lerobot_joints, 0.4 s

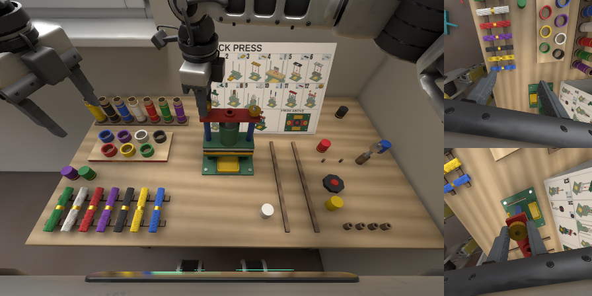R joints 97 5 -95 80 -82 87 -5, 442 41 241, 0 0 -100, 98 -18 0, 29. L joints 102 67 -85 124 -76 101 -51, 344 259 309, -1 0 -100, 94 -33 -1, 70. Torso joints 433. Base. Head 0 55. Camera 112 0 535, 57 0 -82, 0 -100 0
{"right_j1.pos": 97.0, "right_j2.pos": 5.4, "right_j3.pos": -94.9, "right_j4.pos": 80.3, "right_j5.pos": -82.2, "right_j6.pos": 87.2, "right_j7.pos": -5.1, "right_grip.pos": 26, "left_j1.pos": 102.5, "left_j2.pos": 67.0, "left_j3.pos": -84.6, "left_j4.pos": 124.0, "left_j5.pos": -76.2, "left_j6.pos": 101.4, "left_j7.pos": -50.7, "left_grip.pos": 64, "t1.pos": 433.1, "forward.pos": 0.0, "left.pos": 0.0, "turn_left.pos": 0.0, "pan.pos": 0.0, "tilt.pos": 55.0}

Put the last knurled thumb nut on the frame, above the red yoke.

{"right_j1.pos": 96.1, "right_j2.pos": 5.4, "right_j3.pos": -95.6, "right_j4.pos": 80.3, "right_j5.pos": -83.0, "right_j6.pos": 86.3, "right_j7.pos": -5.1, "right_grip.pos": 17, "left_j1.pos": 102.4, "left_j2.pos": 67.0, "left_j3.pos": -84.7, "left_j4.pos": 123.9, "left_j5.pos": -76.2, "left_j6.pos": 101.3, "left_j7.pos": -50.8, "left_grip.pos": 64, "t1.pos": 433.2, "forward.pos": 0.0, "left.pos": 0.0, "turn_left.pos": 0.0, "pan.pos": 0.0, "tilt.pos": 55.0}
